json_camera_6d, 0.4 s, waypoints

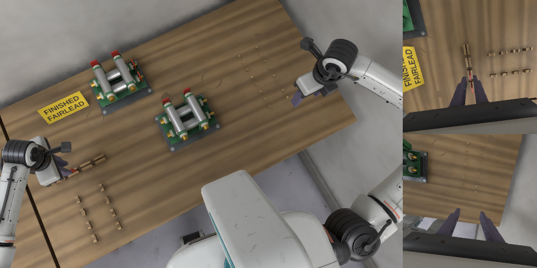R 307 -110 1003, 1 24 97, 89 -45 11, 60. L -421 107 1051, 1 24 97, 46 86 -22, 20. Base. Camera 1128, -1 -24 -97
{"right": {"position": [0.307, -0.110, 1.003], "rotation": [-0.461, -0.861, 0.214, 0.887, -0.449, 0.106], "gripper": 0.060}, "left": {"position": [-0.421, 0.107, 1.051], "rotation": [0.888, -0.449, 0.099, 0.459, 0.861, -0.220], "gripper": 0.020}, "base": [0.000, 0.000, 0.000]}

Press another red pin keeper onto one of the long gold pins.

{"right": {"position": [0.308, -0.110, 1.004], "rotation": [-0.460, -0.861, 0.215, 0.888, -0.449, 0.102], "gripper": 0.060}, "left": {"position": [-0.423, 0.111, 1.061], "rotation": [0.888, -0.448, 0.104, 0.460, 0.860, -0.220], "gripper": 0.020}, "base": [0.000, 0.000, 0.000]}
